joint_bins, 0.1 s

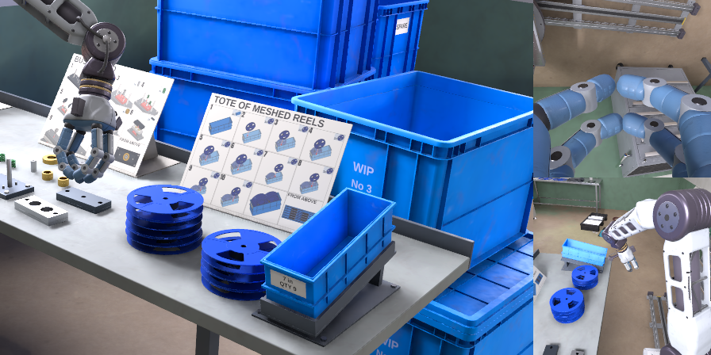R joints 56 17 109 -34 62 41, 450 -469 278, -44 -24 -87, 22 -96 15, 1, tips 18 -13 143, 18 4 141, -18 7 143, -18 -6 143. Torso joints 389. Base. Camera -477 -1511 802, 78 53 -35, 58 -81 8

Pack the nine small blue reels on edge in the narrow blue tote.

120 131 128 124 125 109 23 128 124 130 128 136 131 128 135 131 128 120 131 128 128 128 128
